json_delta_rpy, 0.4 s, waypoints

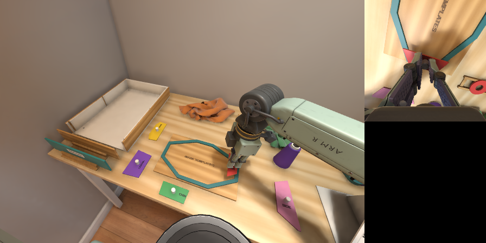R 537 -46 71, 0 0 -100, 94 35 0, 12. Base. Camera 233 28 508, 68 25 -69, 34 -94 0

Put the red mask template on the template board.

{"arm": {"position": {"x": 0.6, "y": 0.5, "z": -6.8}, "rotation": {"roll": 0.0, "pitch": -0.2, "yaw": -1.4}, "grip": 0.00}, "base": {"forward": -0.1, "left": -0.2, "turn_left": 0.0}}
